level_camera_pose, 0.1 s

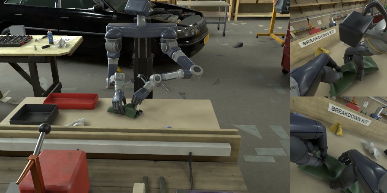R -152 902 1696, 27 95 -16, -32 -7 -95, 59, tips 13 0 124, 21 73 125, 4 75 126, -13 74 122, -28 77 110. L -92 860 1695, -44 89 -4, 47 27 84, 0, tips 14 -40 125, 17 -51 126, 6 -45 63, -10 -43 56, -22 -42 51. Base. Camera 1744, 0 43 90, 100 1 0
R462725674527595484468493405059t500500500i500500500m500500500r500500500l500500500 L477715674456589496547527584000t500500500i500500500m500500500r500500500l500500500 B500500500

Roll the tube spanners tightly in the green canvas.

R462726674527595484468493405056t500502500m500498500r500499500l500501500 L477715674455589495546528584000t506463480i507535479l500501501
